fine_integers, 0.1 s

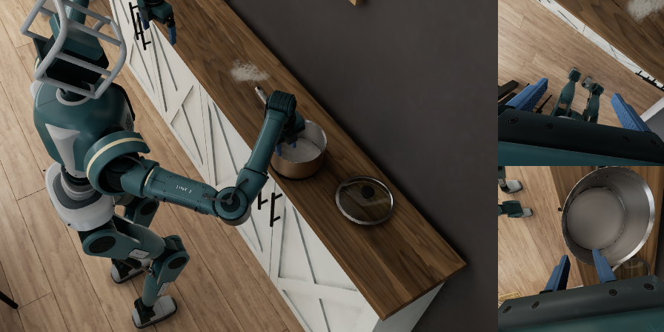R 504 -319 1065, 13 2 -99, 99 1 13, 40. L 362 213 1175, 0 0 -100, 34 -94 0, 110. Camera -88 -1110 2298, 30 51 -80, 86 -51 0
50403,-31919,106479,21527,21752,1604,4017,36160,21309,117545,30899,5414,-11,11000

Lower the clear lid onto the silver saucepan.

52831,-35585,107557,24454,16964,2615,4017,36170,21283,117559,30903,5412,-11,11000
